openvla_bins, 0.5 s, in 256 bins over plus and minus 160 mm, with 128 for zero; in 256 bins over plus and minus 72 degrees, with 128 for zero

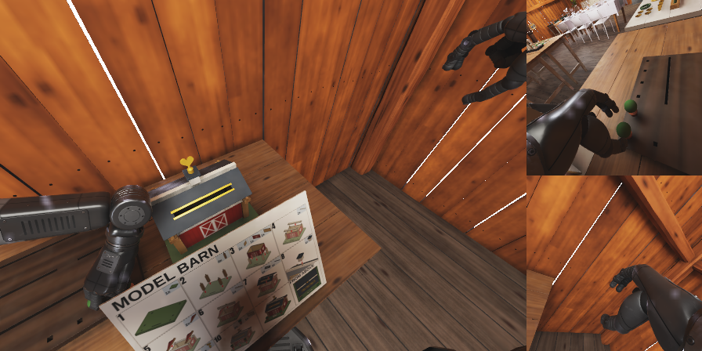R 341 -163 343, -12 23 97, -20 -96 20, 51, tips 15 14 124, 24 80 125, 6 80 125, -10 40 66, -22 39 60. L -352 250 480, -25 61 75, 25 -71 66, 48, tips 15 -15 124, 24 -79 126, 6 -78 125, -10 -40 66, -22 -39 60. Base. Head -4 46. Camera 1431, 0 -68 -73

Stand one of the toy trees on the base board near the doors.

128 128 128 128 128 128 137 128 128 128 128 128 128 128 128 128 128 128 128 128 128 128 127 132 131 128 128 128 129 128 128 128 128 128 128 128 128 128 128 128 128 128 128 128 128 128 128 128 128
